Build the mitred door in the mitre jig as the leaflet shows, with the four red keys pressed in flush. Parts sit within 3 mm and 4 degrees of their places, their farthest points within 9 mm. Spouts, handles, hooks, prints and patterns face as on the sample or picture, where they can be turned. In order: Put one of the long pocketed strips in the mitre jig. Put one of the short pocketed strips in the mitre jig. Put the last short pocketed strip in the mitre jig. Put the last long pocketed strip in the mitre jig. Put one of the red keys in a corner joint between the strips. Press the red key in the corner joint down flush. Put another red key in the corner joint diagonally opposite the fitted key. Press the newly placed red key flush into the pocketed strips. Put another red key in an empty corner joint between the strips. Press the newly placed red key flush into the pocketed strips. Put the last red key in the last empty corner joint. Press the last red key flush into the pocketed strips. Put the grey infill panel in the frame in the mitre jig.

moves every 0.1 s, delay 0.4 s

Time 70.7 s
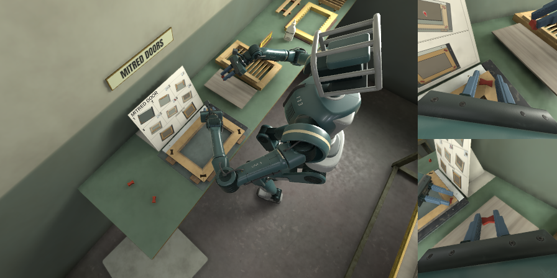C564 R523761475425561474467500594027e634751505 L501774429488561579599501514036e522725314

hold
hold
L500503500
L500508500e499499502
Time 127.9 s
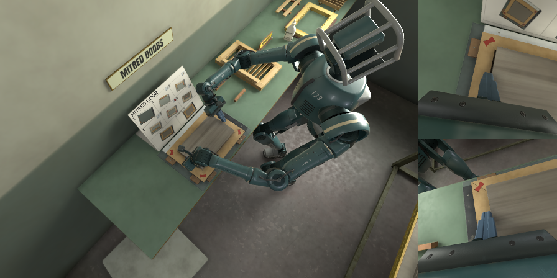C564 R525771409550579463438503422000e549733482 L476771351460587529560501580000e569725316

R499506497 L503506505
R500502496 L504502504
L504500504501501499500
R499499497498501500500 L503501504501501498500
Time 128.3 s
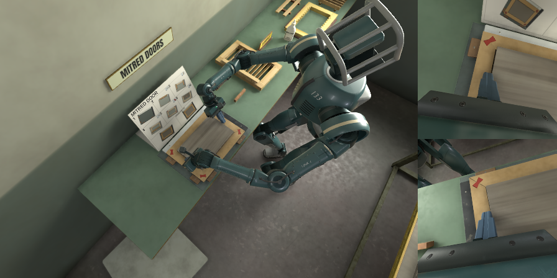C564 R524776409547581465438502421000e550734482 L475775351457585531560502580000e571728315

L502501505
R498499497498501500500 L501500505500501498500
R498499497 L501500506
R497500498498501500500 L501501506
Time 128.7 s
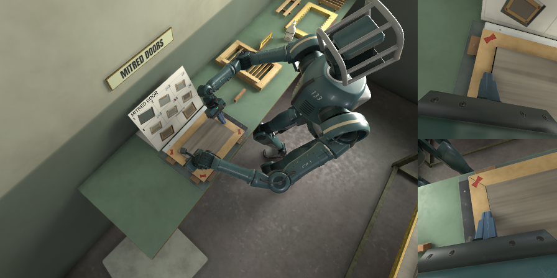C564 R525777409548581465438502421000e550735482 L476776351457585530560501580000e571728314

R497500498498500500500 L501501505500501498500
R498500498498500500500
R498500497498501500500 L502502505
hold
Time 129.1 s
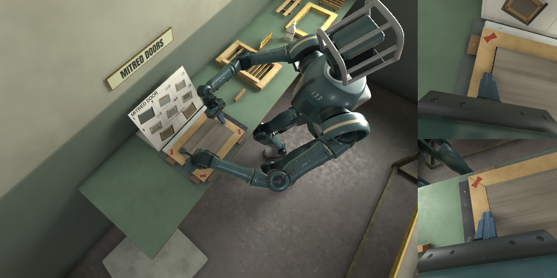C564 R525777409548580464438502422000e550735482 L476776351458586530560502580000e571728315

hold
R500500500 L500501503
R501499502 L498500501
R503496504 L497497498
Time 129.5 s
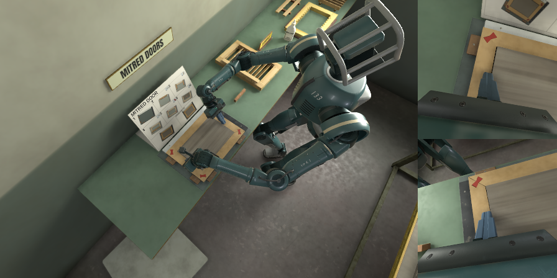C564 R525777409549579463438502422000e550735482 L476776351459586529560502580000e570727316

R503491505500500500540 L497491496501500499540
R502479505500500500540 L498478495500500500540
R500466505500500500540 L500467494500500500540
R497456507500500500540 L503457493500500500540
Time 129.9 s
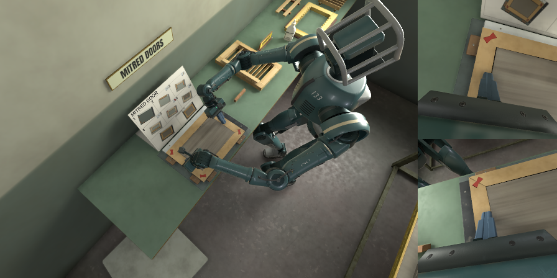C564 R525776410549579462437501422000e551736483 L475775351460587530561501580000e570727317

R495453506500500500540 L505453493500500500540
R495460505500500500533 L505460495500500500535
R497472503 L504472497
R498485502e497489502 L502486499
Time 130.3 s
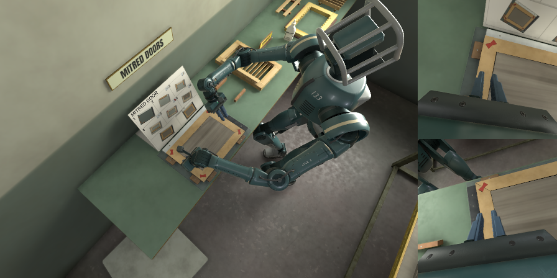C564 R525764412549579462437501422027e550731486 L475763349460587530561500580025e569721314

hold
hold
L499500500
hold
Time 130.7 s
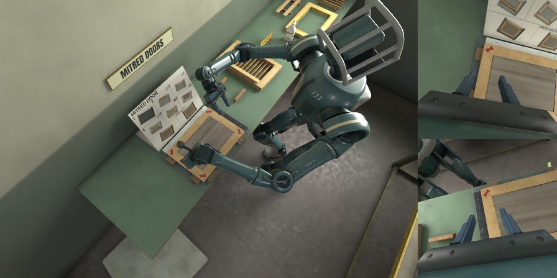C564 R524751413549579462437501422060e547724486 L477750347460587530561500580060e570716311

R500500500
L500500500
hold
hold
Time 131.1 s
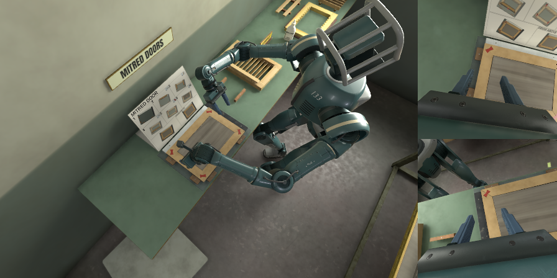C564 R523751413549579462437501422060e547724487 L477750347460587530561500580060e569716311

hold
hold
hold
hold
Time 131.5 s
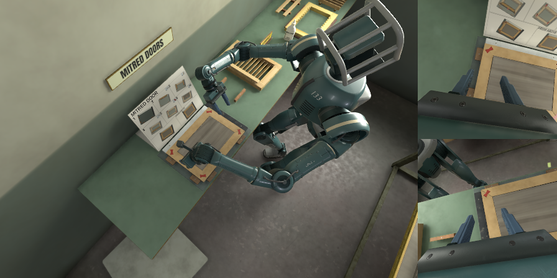C564 R523751414549579462437501422060e547724487 L477750347460587530561500580060e569716311

done
